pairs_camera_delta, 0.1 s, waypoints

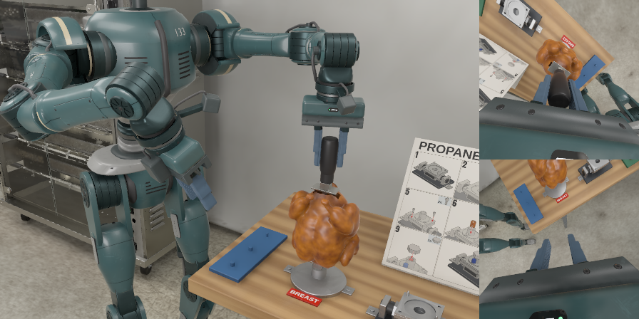R -62 58 749, 36 71 60, 62 31 -73, 34. L 172 0 913, -1 93 38, -99 -7 15, 32. Base. Camera 1468, 1 -93 -38

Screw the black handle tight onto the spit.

R: position x=+1 y=-1 z=+0 rotation rx=+0.8 ry=-0.3 rz=-0.2 | L: position x=+0 y=-1 z=+0 rotation rx=+0.1 ry=+25.1 rz=+9.9 grip=-31 | base forward=+0 left=+0 turn_left=+0.0
